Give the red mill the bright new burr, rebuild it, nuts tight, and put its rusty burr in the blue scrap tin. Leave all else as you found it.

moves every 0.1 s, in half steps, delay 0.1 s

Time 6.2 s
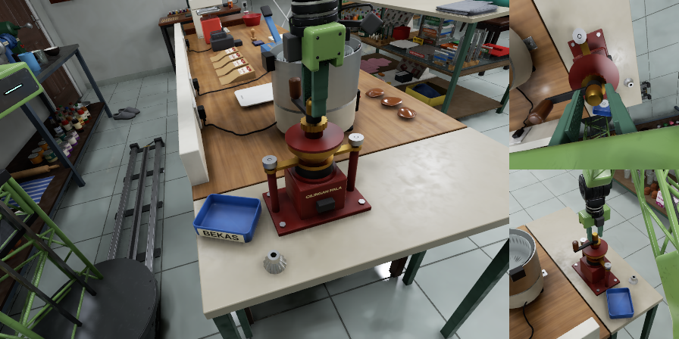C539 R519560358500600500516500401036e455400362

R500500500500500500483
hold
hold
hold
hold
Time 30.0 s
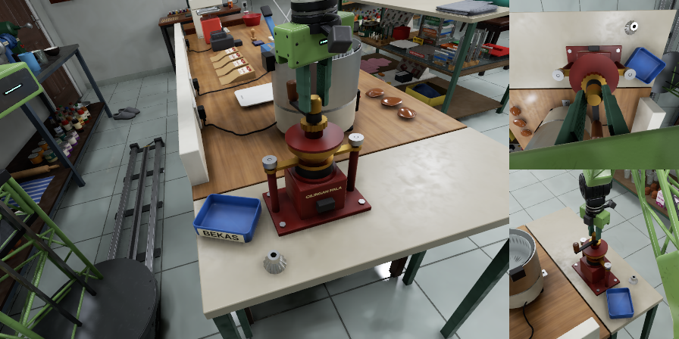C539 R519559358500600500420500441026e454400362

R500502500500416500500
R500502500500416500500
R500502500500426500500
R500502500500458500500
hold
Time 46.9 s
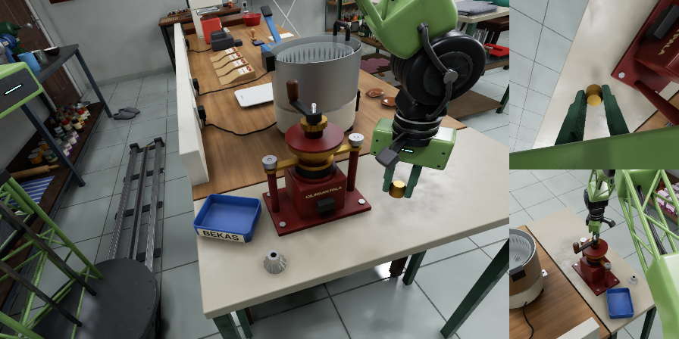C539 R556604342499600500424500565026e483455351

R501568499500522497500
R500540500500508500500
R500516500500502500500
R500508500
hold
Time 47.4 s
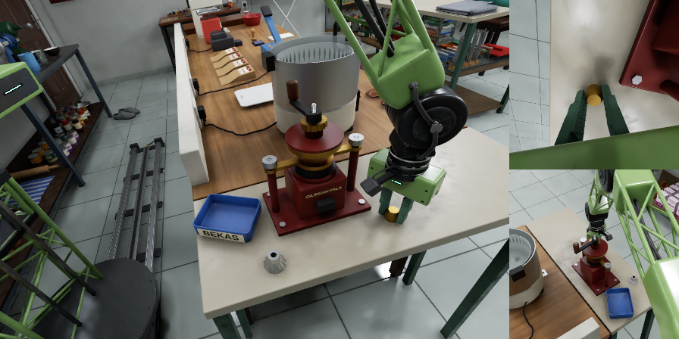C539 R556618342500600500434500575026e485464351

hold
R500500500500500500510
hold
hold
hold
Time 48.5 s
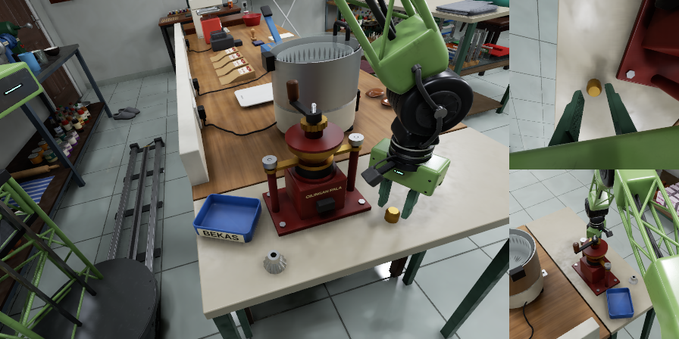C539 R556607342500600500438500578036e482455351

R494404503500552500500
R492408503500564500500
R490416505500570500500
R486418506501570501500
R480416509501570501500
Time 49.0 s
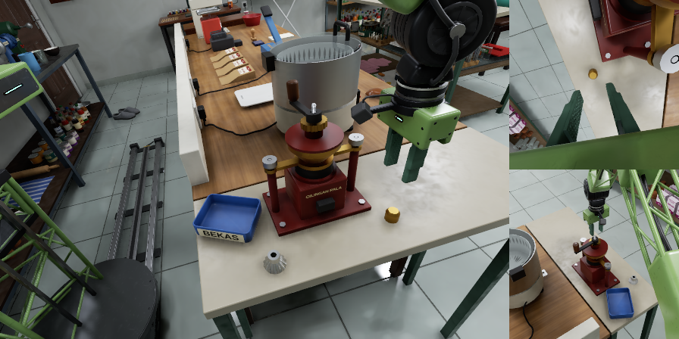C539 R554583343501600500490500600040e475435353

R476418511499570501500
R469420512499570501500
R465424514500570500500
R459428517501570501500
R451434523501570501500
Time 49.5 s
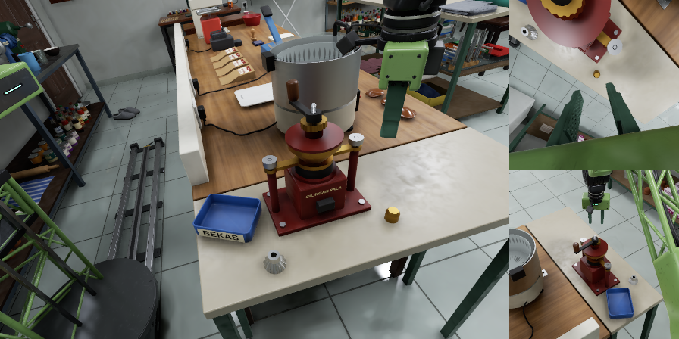C539 R545562347500600500553500585040e465415355

R443444526500570500500
R434452529500570500500
R427468530501568501500
R423484532501564501500
R429504529499548501500
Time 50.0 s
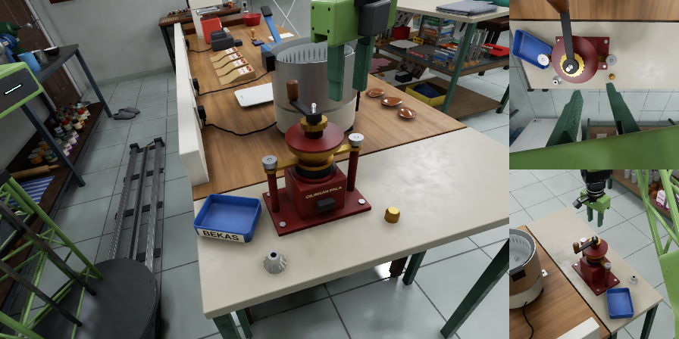C539 R527551355501600500593499538040e453399360

R441520524499532501500
R466540515501516501500
R487550505
R497550500
R500542500500500500478
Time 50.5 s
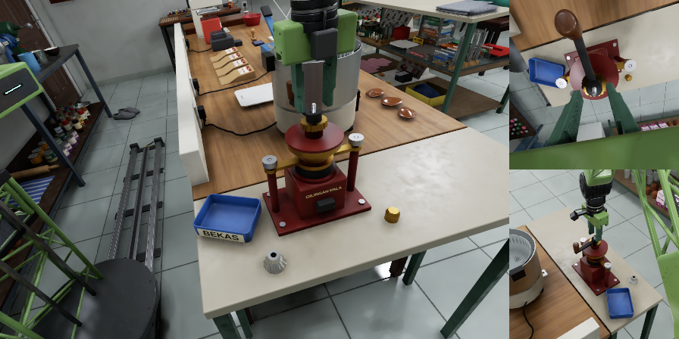C539 R519561358500600500597500523040e455401362

R500522500
hold
hold
hold
hold
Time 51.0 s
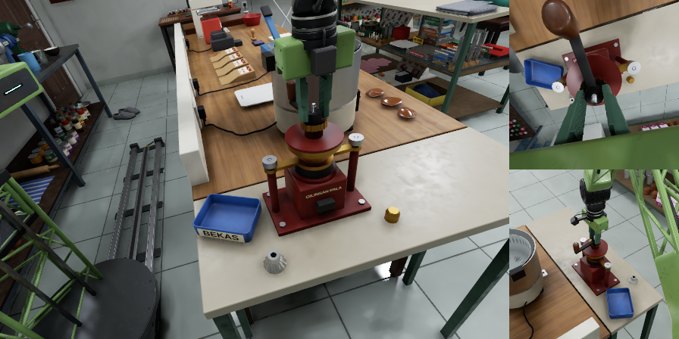C539 R519564358500600500597500523027e457403362

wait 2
R500476500
R500454500
R497440503
R493446510
R484472529
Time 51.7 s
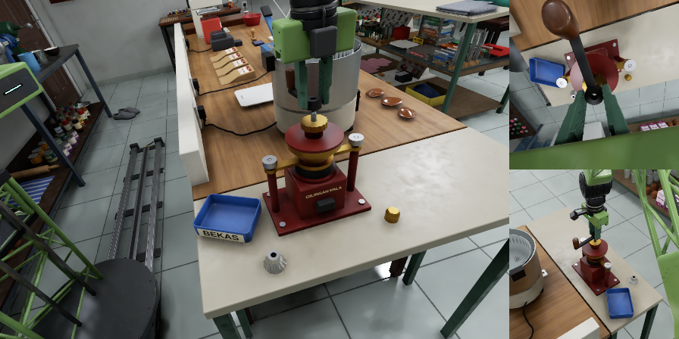C539 R519554359500600500597500523027e451396363

R472500548
R461536565
R456560573
R455576571
R458582565
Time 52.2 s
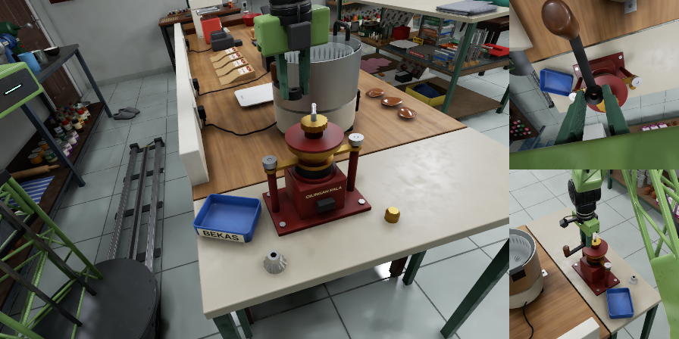C539 R510561374500600500597500523027e454398374

R464588559501500501500
R468594552
R472600545
R476602538
R481606532
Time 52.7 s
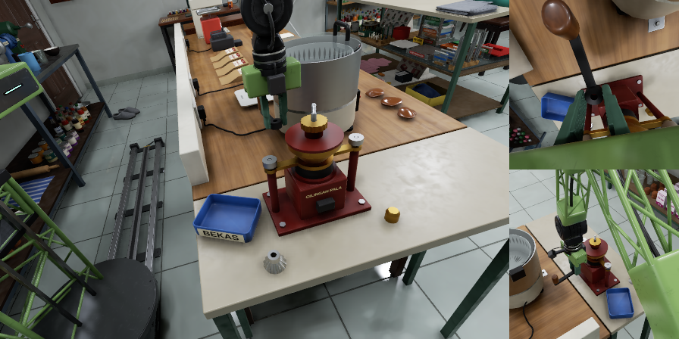C539 R501586388500600500597500523027e465416385

R485608524
R491604516
R493594510
R497568506
R499542501
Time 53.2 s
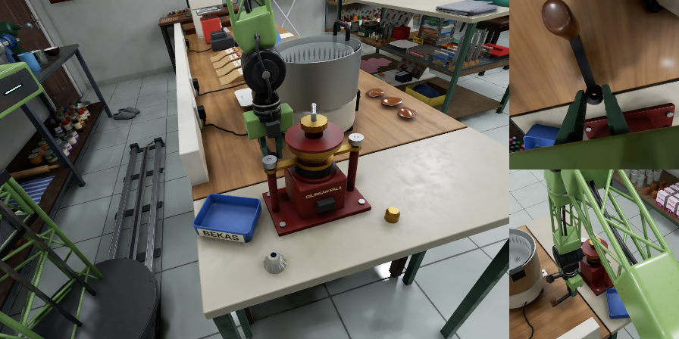C539 R498614393500600500597500523027e476438390

R500518500
hold
hold
hold
R500500500500500500513
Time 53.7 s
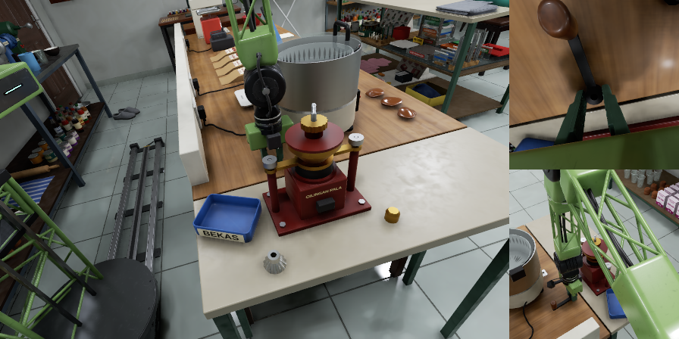C539 R498617393500600500597500523027e477440390

hold
hold
hold
hold
hold
R500472500
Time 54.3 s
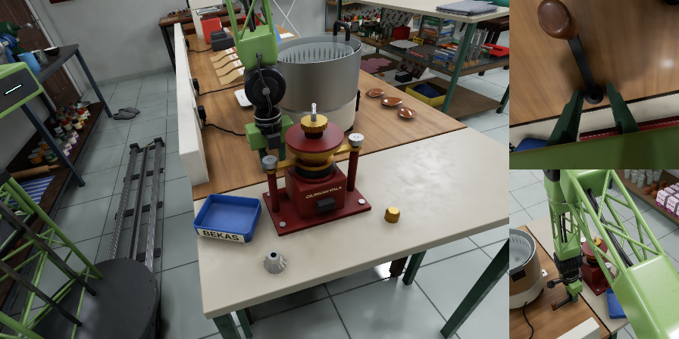C539 R498617393500600500597500523040e477440390

R499442499499496499500
R500414497499484499500
R503404494500470500518
R508396488500458500500
R509396484500452500500
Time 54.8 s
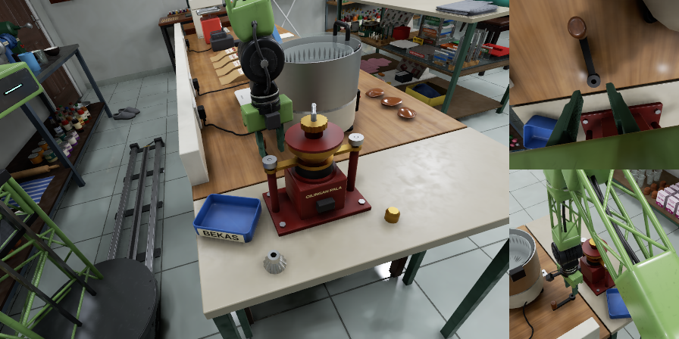C539 R499599392501600500593499538046e468421388

R514398480499448501500
R518402473499446501500
R522402465500446500500
R526406458501448501500
R531412452500448503500
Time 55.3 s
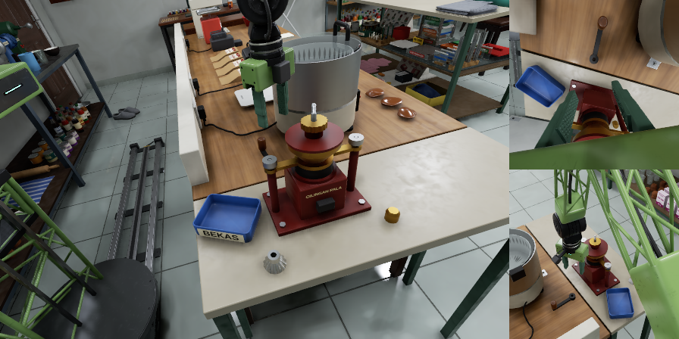C539 R503571385501600500564500577058e455401380

R535420445500448500500
R538428437500446500500
R545438429500448500500
R546458428500454500500
R543480431500464500500
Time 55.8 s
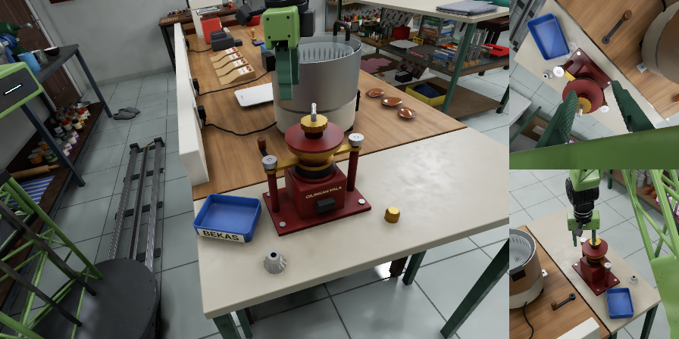C539 R513552368500600500521500598058e449393368

R531504447499478499500
R522528468499490499500
R510552487
R504568496
R500562500500500500500
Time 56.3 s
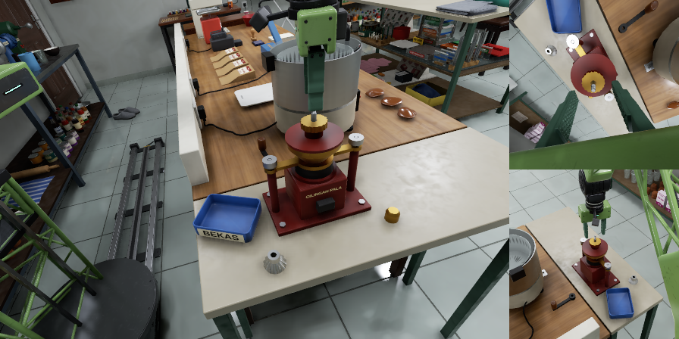C539 R519558358500600500506500600058e455401362

R499544501500500500481
R500522500
hold
hold
hold
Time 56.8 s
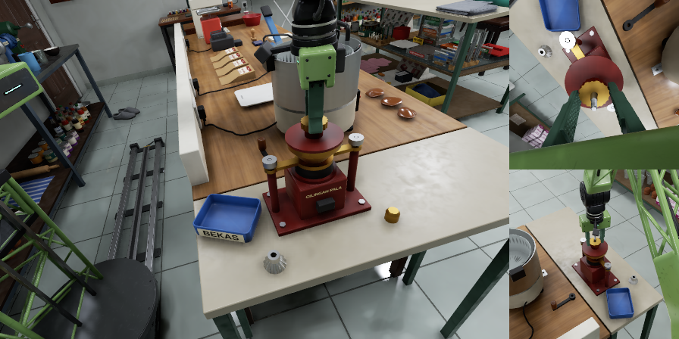C539 R519566358500600500506500600047e458405362

hold
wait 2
R500476500
R500450500
R500434500
R504438504
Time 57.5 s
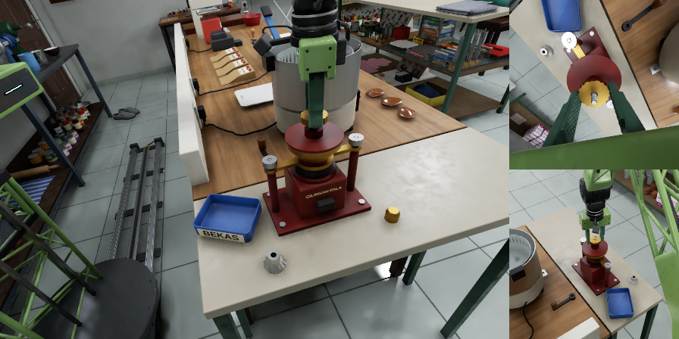C539 R519559358500600500507500600046e454399362

R520458514
R539480526
R561510541
R575530552
R578550554500502500500
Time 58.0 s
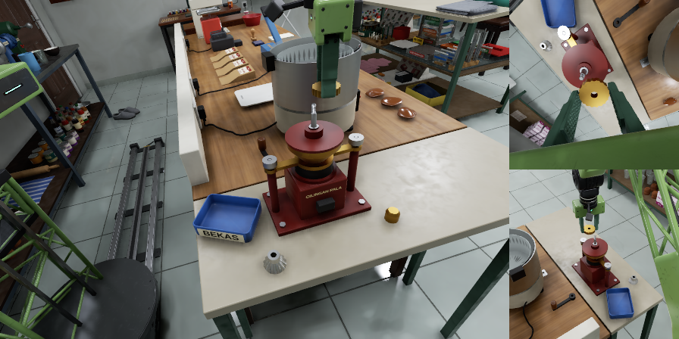C539 R529554365500600500507500600046e457403368

R574560550
R566572546
R561580541
R552588535500502497500
R545592531
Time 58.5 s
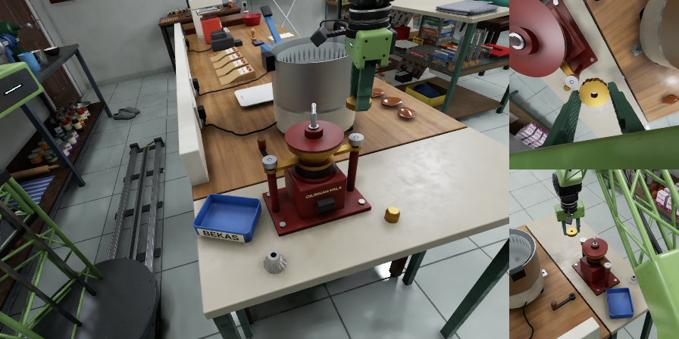C539 R547572377499600500508500600046e471425376

R536598526501502499500
R532602519500502500500
R523606513
R516604512499502499500
R507598507
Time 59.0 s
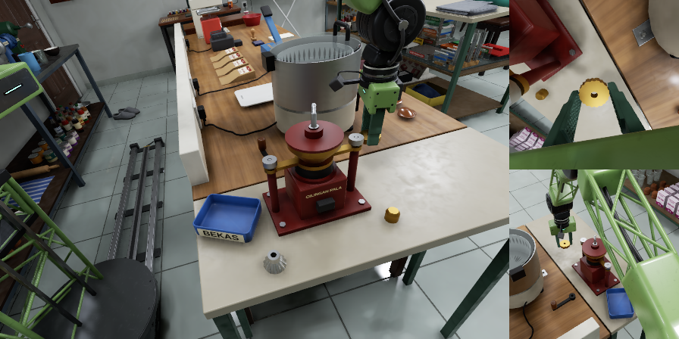C539 R556599383499600500509500600046e482450379

R506588503
R501564501501500499500
R500538500
R500514500
hold
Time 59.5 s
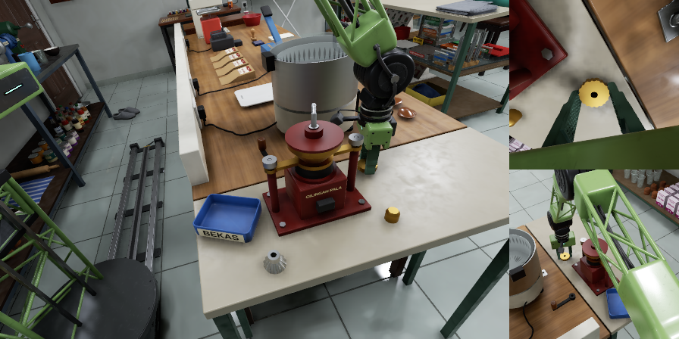C539 R557617383500600500510500599046e486462380

hold
R500500500500500500504
R500500500500500500512
hold
hold
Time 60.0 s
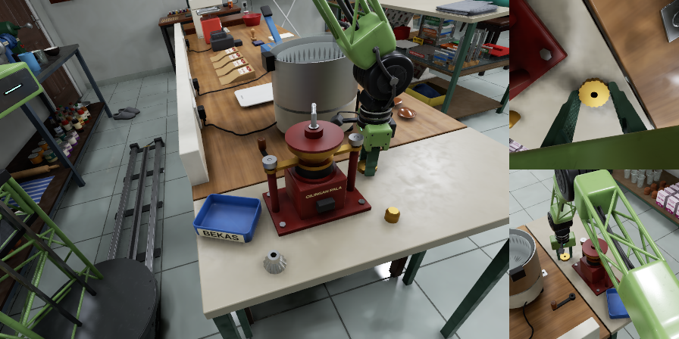C539 R557617383500600500510500599058e486462380

hold
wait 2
R499470499
R499438499
R493408496
R487398493500500500487
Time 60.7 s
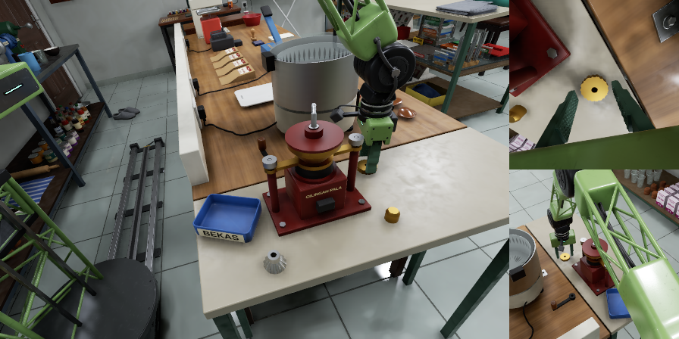C539 R557608383501600500510500599058e483453379

R481392488
R474390481500498503500
R467396477
R461400471500498500500
R454402467500498500500
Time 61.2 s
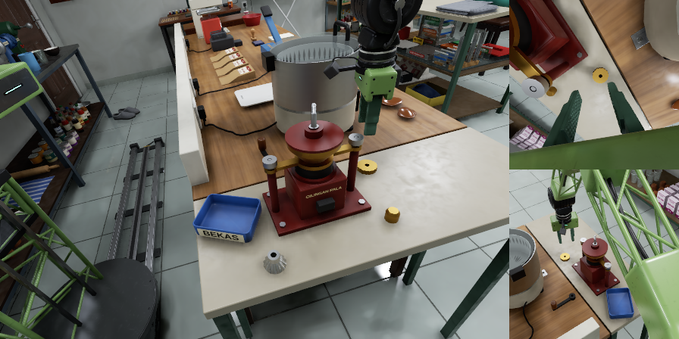C539 R550580379500600500509500600045e472427376

R448406465
R442414462499498501500
R436420457
R431428451501498501500
R428440448501498501500
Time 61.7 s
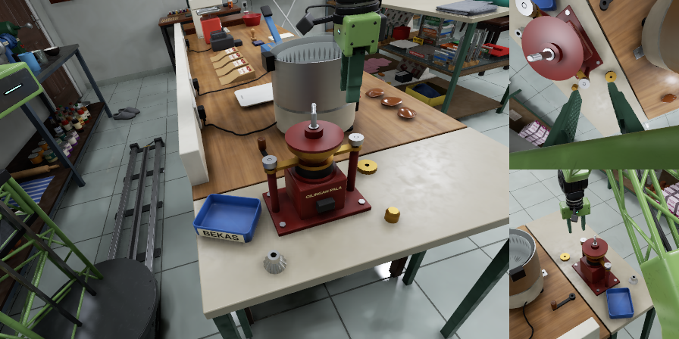C539 R534556369501600500507500600045e457403368

R431464454
R441490461
R462526473
R480554484
R491578495
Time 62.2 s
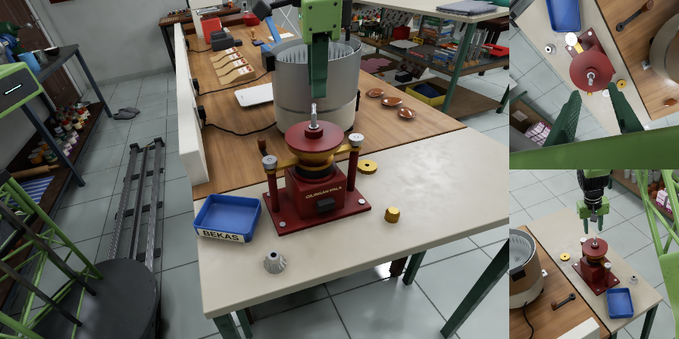C539 R520554359500600500507500600045e453398362

R500586500
R501574501
R500550500
R500524500
hold
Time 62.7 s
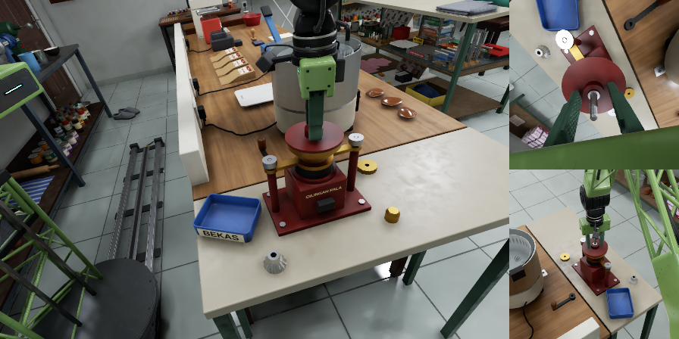C539 R519571358500600500507500600045e461408362

hold
R500500500500500500478
hold
hold
hold
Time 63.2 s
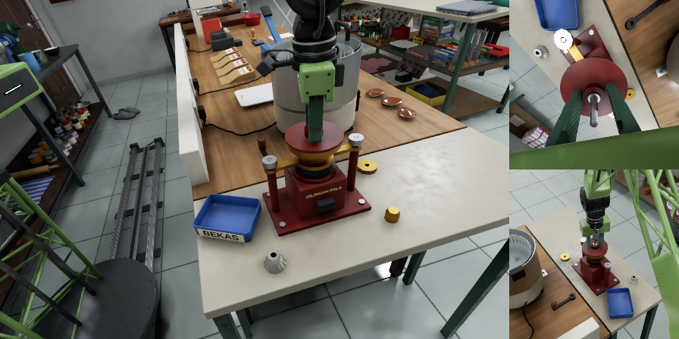C539 R519572358500600500507500600032e461409362

hold
hold
hold
hold
R500474500
R500446500
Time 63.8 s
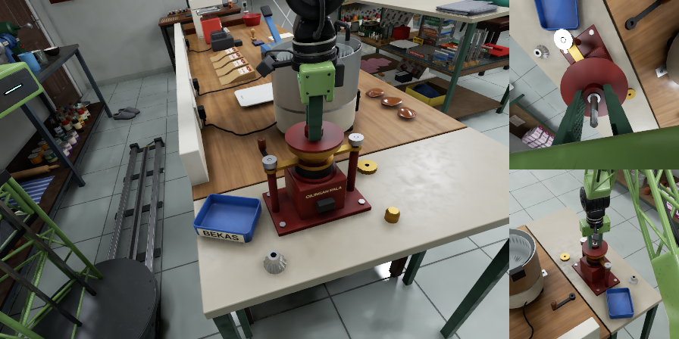C539 R519572358500600500507500600031e460407362

R497416500
R501404501
R507414504
R517438508
R544468517
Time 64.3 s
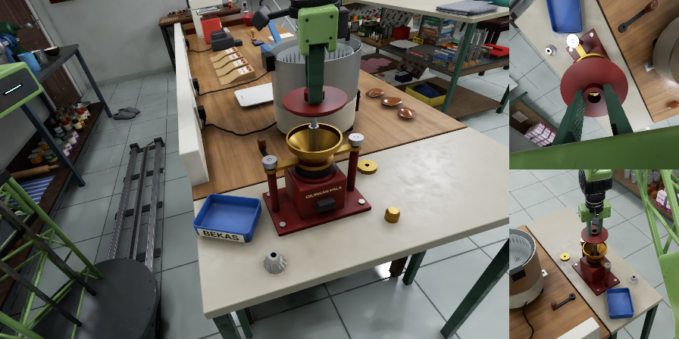C539 R520550359500600500507500600031e450394363

R570490528
R589512537
R595528540
R596540538
R594548537500502497500
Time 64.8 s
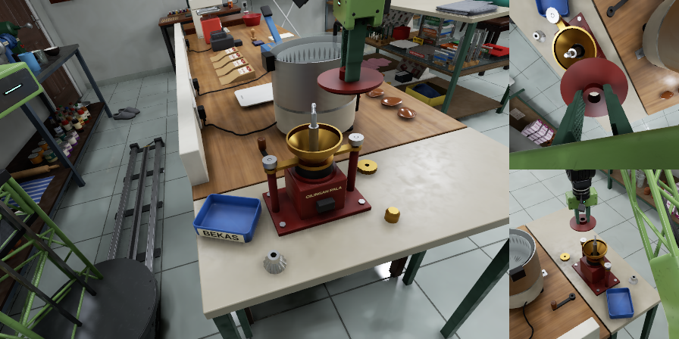C539 R541551367499600500507500600031e461408369

R592556537
R586562537500502500500
R583568534
R580572532
R576576530500502497500
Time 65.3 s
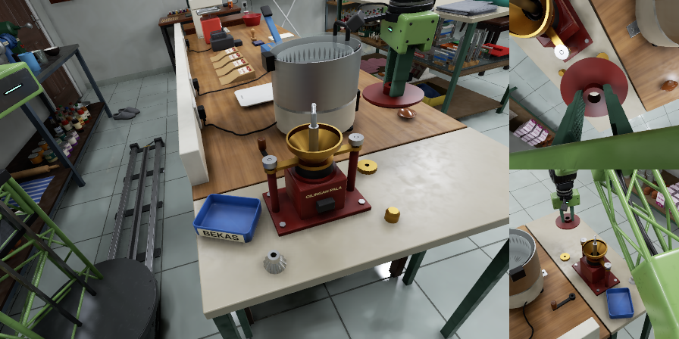C539 R564567376499600500508500600031e476435375

R570582530
R565588528
R559592522
R551598518501502499500
R542602517
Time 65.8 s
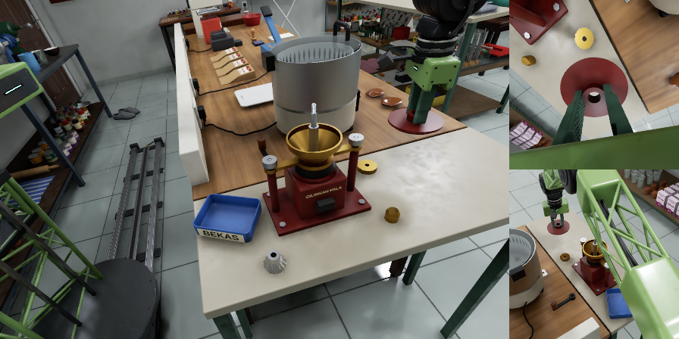C539 R581590383499600500509500600031e487466379

R529604513
R517598508
R509576503
R503548500
R500520500
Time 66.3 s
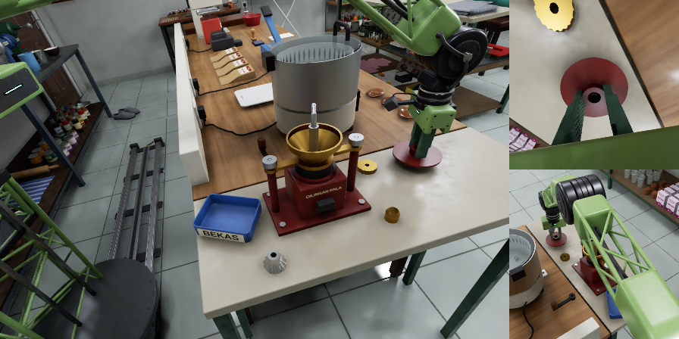C539 R587614385499600500510500600031e490488380

hold
hold
R499500499500500500514
hold
R500500500
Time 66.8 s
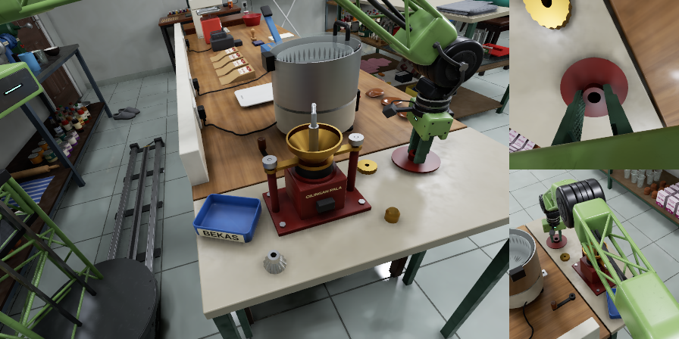C539 R587615385500600500510500600034e490489380

hold
hold
hold
hold
R500476500
R496448499
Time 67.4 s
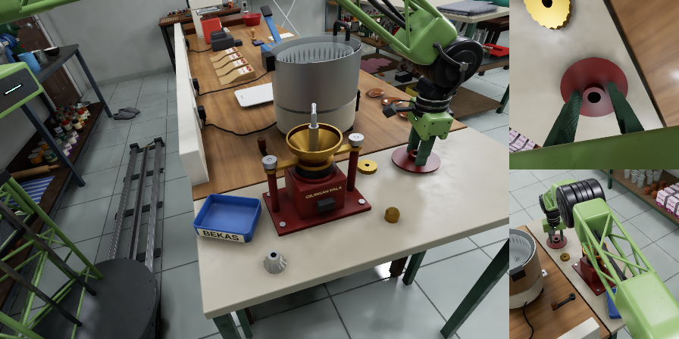C539 R587614385500600500510500599045e490488380

R481424493
R467416485
R451414479
R438416475500498500487
R433420472
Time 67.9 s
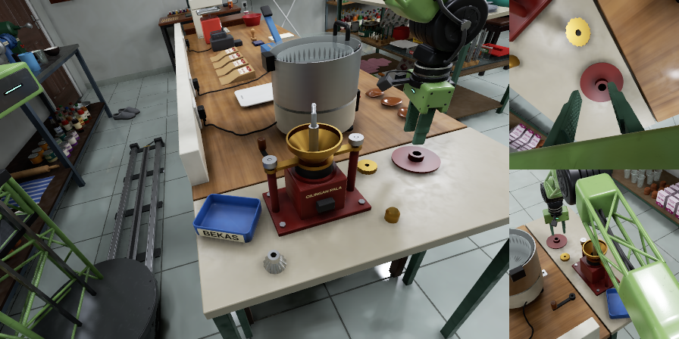C539 R577593381501600500509500600044e485459378

R431424471
R428428468
R425430468
R423432468499498501500
R421434470
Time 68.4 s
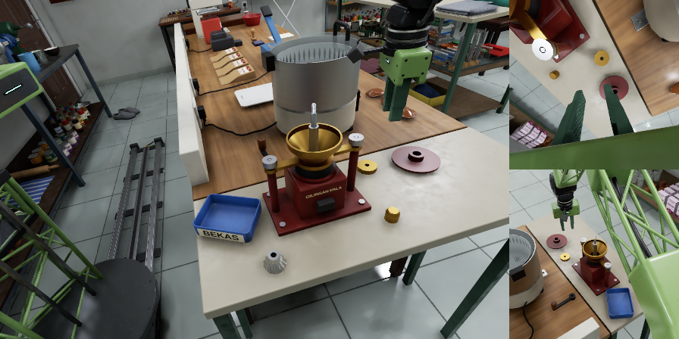C539 R558573374501600500509500600032e474430373

R421436467500498503500
R420438466
R418442464
R414444466500498500500
R413452464
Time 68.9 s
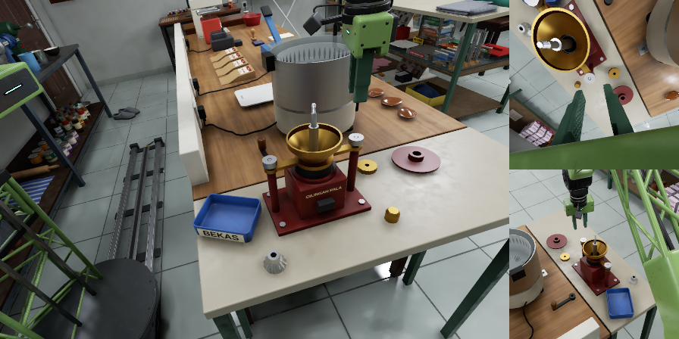C539 R536557365501600500507500600032e459406367

R415462464
R431484471
R448506479500498503500
R473536488
R489562495
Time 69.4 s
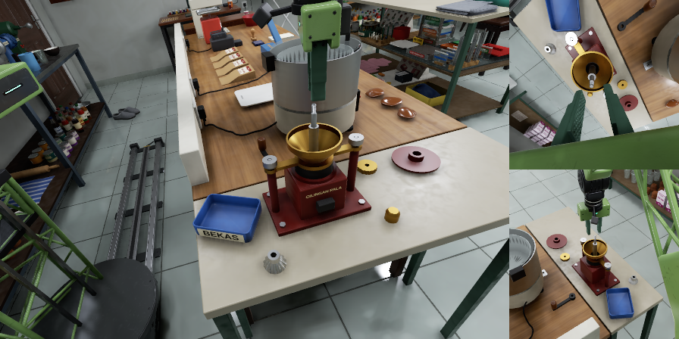C539 R519555358500600500506500600032e453398363

R499580499
R500586500
R500570500
R500548500
R500522500
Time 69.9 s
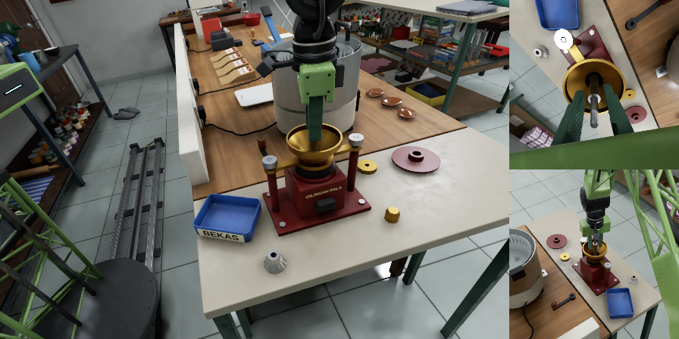C539 R519574358500600500506500600032e462410362

hold
hold
R500500500500500500479
hold
hold
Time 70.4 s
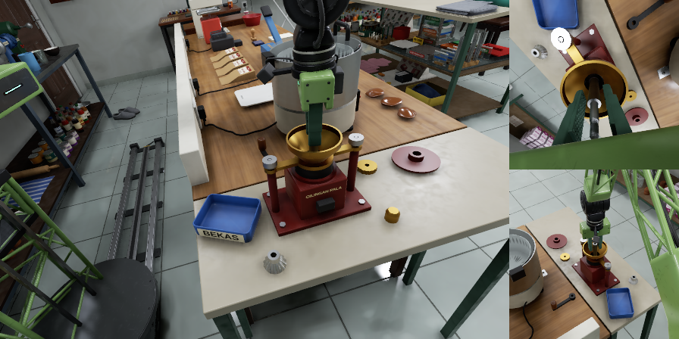C539 R519575358500600500506500600019e462411362

hold
hold
hold
R500500500500500500494
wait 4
R500474500
R500446500
R499414501
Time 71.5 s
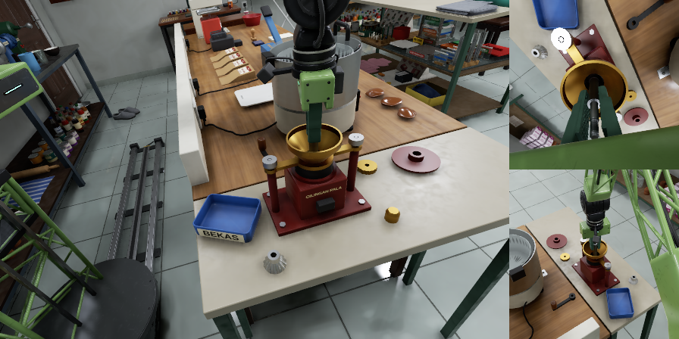C539 R519572358500600500506500600016e460407362

R499398501
R500390500
R501392499500502500500
R507412493500506500500
R515436484500512500500
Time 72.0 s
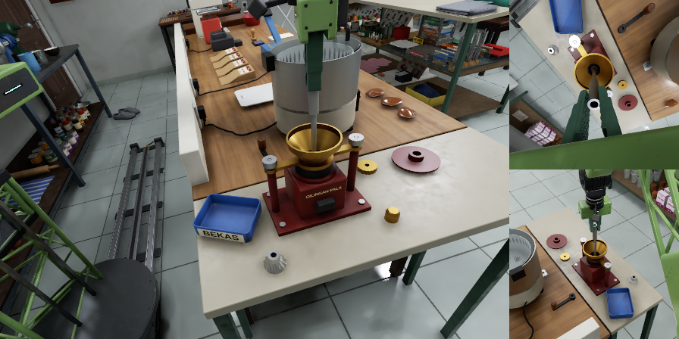C539 R519545358500600500507500600016e446390363

R529472469500522500500
R544502459500532500500
R554540449500550500500
R555566445500564500500
R549584448500570500500
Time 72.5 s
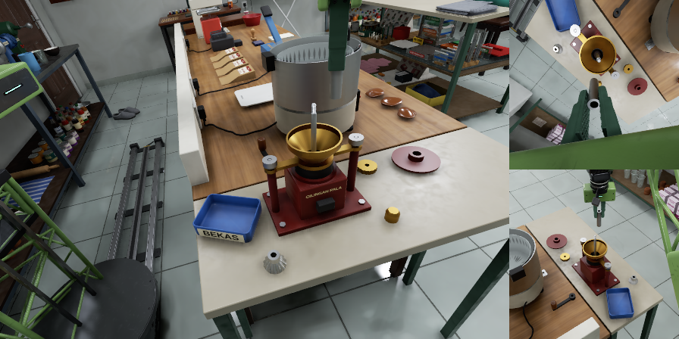C539 R529544348500600500538500592016e453398355

R543592458500572500500
R536598465499572499500
R532602469499570499500
R525606474499570499500
R519606480499572499500
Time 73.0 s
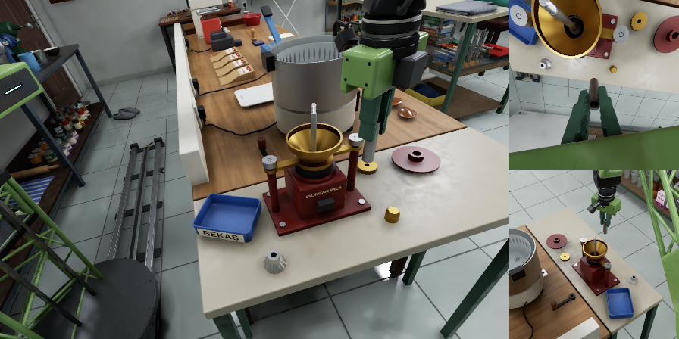C539 R539570337499600500587501550016e467421348

R517608485499572499500
R511608488501570499500
R508608491501556499500
R504598496500540500500
R501574499499522499500
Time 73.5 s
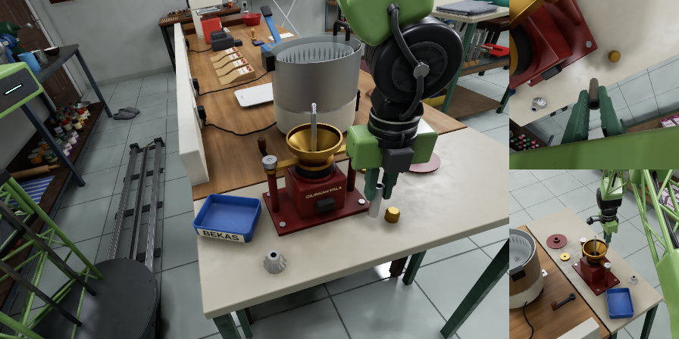C539 R543599334500600500600500493016e477443345

R500548500499508499500
R500520500
hold
hold
R499500501
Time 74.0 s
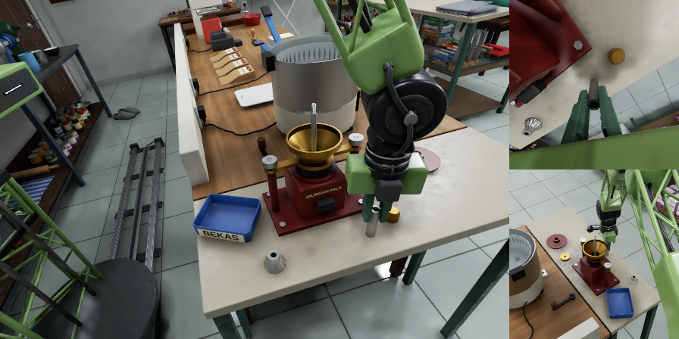C539 R543607334500600500599500486016e479448344

R500502500500500500515
hold
hold
hold
hold
